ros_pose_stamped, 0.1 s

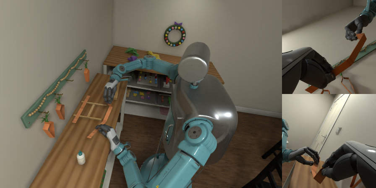R 510 -47 207, -6 59 -80, 39 76 53, 0, tips 15 40 124, 21 52 125, 5 52 125. L 533 101 138, 90 -41 -13, -9 10 -99, 0, tips 16 -43 122, 20 -52 124, 5 -54 123. Base. Camera 362 623 825, -3 -79 -62, -99 -8 14
right_pose: {position: {x: 0.5104, y: -0.0465, z: 0.2067}, orientation: {x: -0.179, y: -0.932, z: -0.300, w: 0.092}}
right_gripper: {position: 0.0000}
right_thumb: {thumb_x: 0.0153, thumb_y: 0.0402, thumb_z: 0.1243}
right_index: {index_x: 0.0211, index_y: 0.0518, index_z: 0.1252}
right_middle: {middle_x: 0.0046, middle_y: 0.0523, middle_z: 0.1250}
left_pose: {position: {x: 0.5330, y: 0.1007, z: 0.1379}, orientation: {x: -0.389, y: 0.642, z: -0.546, w: 0.373}}
left_gripper: {position: 0.0000}
left_thumb: {thumb_x: 0.0158, thumb_y: -0.0431, thumb_z: 0.1218}
left_index: {index_x: 0.0204, index_y: -0.0523, index_z: 0.1235}
left_middle: {middle_x: 0.0049, middle_y: -0.0536, middle_z: 0.1234}
base: {forward: 0.0000, left: 0.0000, turn_left: 0.000}

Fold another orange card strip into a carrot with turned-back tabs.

right_pose: {position: {x: 0.5053, y: -0.0351, z: 0.1986}, orientation: {x: -0.163, y: -0.953, z: -0.235, w: 0.097}}
right_thumb: {thumb_x: 0.0162, thumb_y: 0.0502, thumb_z: 0.1211}
right_index: {index_x: 0.0199, index_y: 0.0444, index_z: 0.1225}
right_middle: {middle_x: 0.0038, middle_y: 0.0493, middle_z: 0.1237}
left_pose: {position: {x: 0.5257, y: 0.0999, z: 0.1359}, orientation: {x: -0.341, y: 0.669, z: -0.520, w: 0.407}}
left_thumb: {thumb_x: 0.0206, thumb_y: -0.0713, thumb_z: 0.1057}
left_index: {index_x: 0.0195, index_y: -0.0296, index_z: 0.1099}
left_middle: {middle_x: 0.0043, middle_y: -0.0448, middle_z: 0.1181}
